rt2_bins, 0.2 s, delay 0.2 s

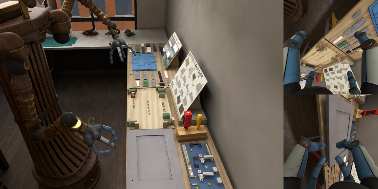R 648 -353 151, 69 20 -70, 67 -54 50, 56, tips 0 -38 178, 37 0 179, 0 38 179, -38 0 179. L 440 548 252, 37 -20 -91, -22 93 -30, 195, tips 0 110 179, 110 0 179, 0 -110 179, -110 0 179. Base. Camera 1027 -1150 1097, -20 80 -57, 97 24 -1

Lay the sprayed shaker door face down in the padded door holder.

0 136 127 102 134 106 130 182 128 128 128 128 128 128 128 128 128 128 128 128 128 128 128 128 128 128 0 128 128 128 128 128 128 128 128 128 128 128 128 128 128 128
